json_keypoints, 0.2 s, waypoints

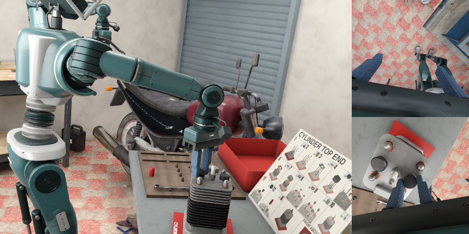R 220 -640 204, 1 -1 -100, -99 -14 -1, 26. L 355 351 369, 0 0 -100, 0 -100 0, 110. Base. Camera -396 -1345 592, 57 78 -26, 82 -56 12
{"right": {"points": [218.0, -638.6, 323.7, 242.3, -636.8, 204.0, 197.0, -643.4, 203.5]}, "left": {"points": [355.3, 350.8, 489.3, 355.5, 285.5, 369.5, 355.3, 415.5, 369.2]}, "base": [0.0, 0.0, 0.000]}

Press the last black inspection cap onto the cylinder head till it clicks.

{"right": {"points": [218.9, -638.6, 311.6, 229.0, -636.9, 191.6, 209.2, -639.9, 191.6]}, "left": {"points": [356.2, 348.2, 490.7, 356.3, 283.2, 370.7, 356.1, 413.2, 370.7]}}
